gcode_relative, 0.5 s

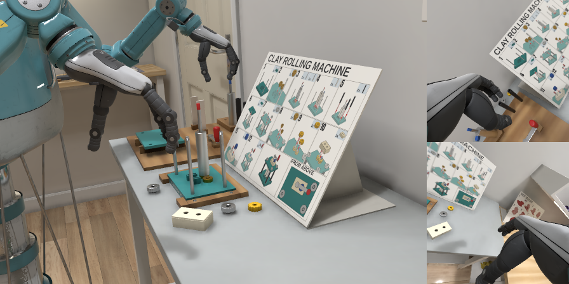R 439 -228 211, 0 0 -100, 100 0 0, 96, tips 15 -12 123, 21 106 124, 4 106 125. L 459 380 206, 2 1 -100, -97 -24 -2, 43, tips 15 -18 125, 24 -75 125, 6 -76 126. Base. Camera 679 -814 393, -20 94 -29, 98 18 -8

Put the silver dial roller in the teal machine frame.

T2 G91 G1 X1.4 Y112.6 Z-4.1 A-0.3 B0.6 C-2.6 S42.8
